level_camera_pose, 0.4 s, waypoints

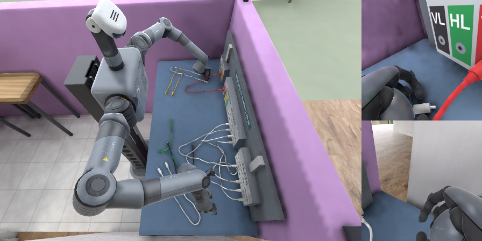R 109 842 87, 40 91 11, 10 8 -99, 6, tips 18 30 107, 25 62 109, 6 44 75, -13 40 67. L 191 986 1038, 30 95 -10, -19 -4 -98, 14, tips 17 -25 107, 26 -68 109, 6 -44 75, -13 -41 67. Base. Camera 984, -3 85 53, 100 4 0
R527711272540591511510508401006t500500500i500500500m500500500r500500500 L548747509530595490481496402014t500500500i500500500m500500500r500500500 B500500500

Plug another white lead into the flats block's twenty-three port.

R527711272540591511510507401007m500499499r500500499 L548747509530595490481496402006t500496500i500508500r500500499
